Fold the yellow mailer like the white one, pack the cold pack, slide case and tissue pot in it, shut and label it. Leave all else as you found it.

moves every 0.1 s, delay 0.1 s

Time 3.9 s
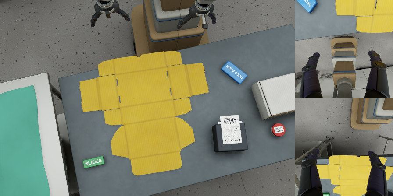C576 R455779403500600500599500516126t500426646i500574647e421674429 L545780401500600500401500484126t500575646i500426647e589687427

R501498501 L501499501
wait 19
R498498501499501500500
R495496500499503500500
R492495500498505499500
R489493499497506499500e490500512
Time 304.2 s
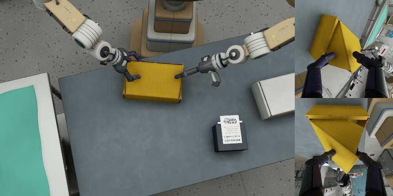C576 R485780351554584499509495599045t500471646i500532646e411713393 L528783346423562488447426458046t500531646i500469646e630720378

hold
hold
hold
Ri500497500
R500502503498500501500t500500499 L504496501t500495500i500505500
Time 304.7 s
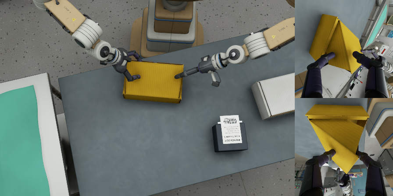C576 R485780351554584500509495599047t500470646i500534647e411713393 L528783346423562488447426458046t500531646i500469646e630720378

R500505505495500502500 L511493500
R501508507491500502500 L518489499t500495500
R501511509488501502500t500502500i500492499 L524486499t500496500i500505500
R501513510486501502500t500505499i500487497e488506511 L528484499t500498500
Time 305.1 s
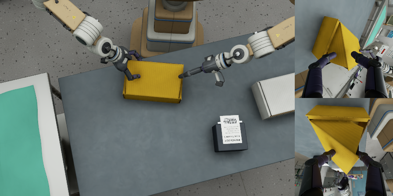C576 R485782353552585493508503600047t500470645i500534647e409714395 L532780346423562488447426458037t500527646i500473646e634718380

R501514510486500502500t500507499i500484497e489508511 L529485499500500500500t500491497i500514496
R501514509487500502500t500505500i500489498 L526486498t500496499i500505499
R500512507489500502500i500493499 L522489499t500490497i500513496
R500508505494500501500t500504500i500496499 L514492499t500504502i500495502
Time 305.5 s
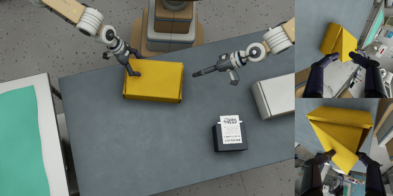C576 R485788356550583473509526596042t500470645i500529646e403719400 L546774345423562488447426458021t500520644i500482645e644714387

R500505503498500500500t500503500i500498500 L507496500i500494502
Rt500502500i500499500
R500501502t500501500
Ri500498499
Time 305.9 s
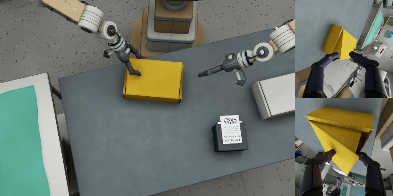C576 R485790357550581470509530595044t500470646i500532647e402720401 L548773344423562488447426458028t500523646i500479646e645714388

Rt500501500
Rt500501500i500497499
Rt500502500i500493499
Rt500503500i500493499
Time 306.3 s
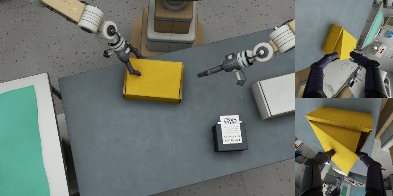C576 R485790357550581470509530595048t500469646i500534647e402720401 L548773344423562488447426458029t500524646i500477646e645714388

R500501502502500500500t500501500i500498500
R500501502503500500500t500499500i500501500
R500501503505500500500t500497500i500504500
R500500504506500500500t500494500i500505500
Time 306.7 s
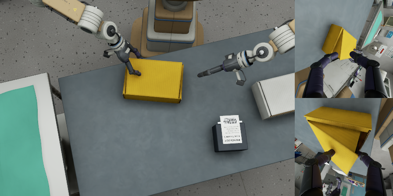C576 R485790357550582471509528596050t500468646i500535647e403720401 L548773344423562488447426458029t500524646i500477646e644714388

R500500505507500500500t500486500i500510500
R500500504508500499500t500486500i500509500
R500500504510500499500t500487500i500505500
R500499504511499498500i500500499
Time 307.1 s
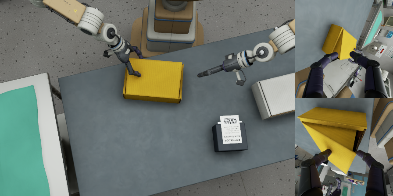C576 R485790359550584479509519598072t500456646i500545647e404719400 L548773344423562488447426458029t500524646i500477646e644714388

R501498504513499498500
R500500503515500498500t500499500i500498500
R500504503516500497500t500502500i500499500
R500508504514500497500t500504500
